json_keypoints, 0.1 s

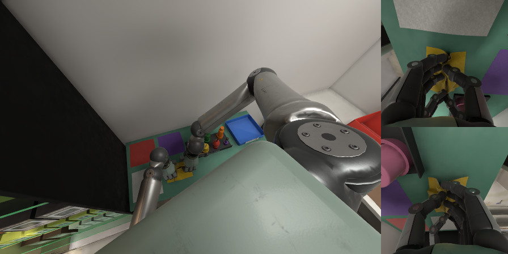R 345 -176 40, 6 19 -98, -96 27 -1, 0, tips 0 -5 143, 23 2 145, 0 11 147, -23 3 145. L 366 -82 32, -4 -8 -100, 96 -28 -2, 0, tips 0 6 142, 23 -5 145, 0 -12 147, -23 -5 145. Base. Camera 109 -48 806, 48 -31 -82, -55 -83 0
{"right": {"points": [337.9, -198.8, 157.3, 354.5, -178.5, 39.8, 335.2, -173.1, 39.7], "thumb": [0.0, -5.2, 143.1], "index": [23.0, 2.3, 144.5], "middle": [0.0, 11.5, 147.0], "ring": [-23.0, 3.1, 144.6]}, "left": {"points": [371.1, -72.8, 151.5, 375.5, -84.9, 31.7, 356.3, -79.3, 32.1], "thumb": [0.0, 5.7, 142.4], "index": [23.0, -4.9, 144.8], "middle": [0.0, -11.7, 146.6], "ring": [-23.0, -5.0, 144.9]}, "base": [0.0, 0.0, 0.000]}

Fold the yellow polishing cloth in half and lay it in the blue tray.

{"right": {"points": [337.1, -192.3, 170.7, 353.2, -178.8, 52.1, 334.0, -173.3, 51.8], "thumb": [0.0, 0.5, 140.5], "index": [23.0, 2.2, 144.5], "middle": [0.0, 3.3, 144.0], "ring": [-23.0, 3.5, 144.8]}, "left": {"points": [368.9, -65.5, 167.4, 375.4, -83.5, 48.6, 356.1, -78.3, 48.4], "thumb": [0.0, 1.6, 140.8], "index": [23.0, -4.0, 144.7], "middle": [0.0, -3.7, 144.5], "ring": [-23.0, -4.6, 144.8]}}
